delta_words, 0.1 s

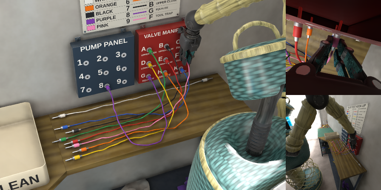R 209 1002 1465, -8 98 20, 93 0 37, 14. Base. Camera 2007, 1 64 77, 100 -1 0

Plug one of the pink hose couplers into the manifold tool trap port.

R left 1 up 2 away 1 tipaway 1 open 40 B500500500
